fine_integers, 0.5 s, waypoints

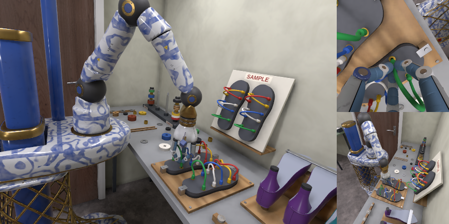R 345 -262 69, 2 4 -100, -33 94 3, 3, tips 0 -8 146, 11 5 147, -7 4 147. Base. Camera -50 -770 451, 50 82 -29, 86 -50 9
34476,-26158,6911,-5166,30768,503,256,0,-758,14618,1110,477,14741,-712,401,14725,0,0,0

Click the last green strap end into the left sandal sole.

34409,-26192,5881,-5145,30498,-496,0,0,-225,14322,10,-22,14202,140,-69,14205,-1,-1,0
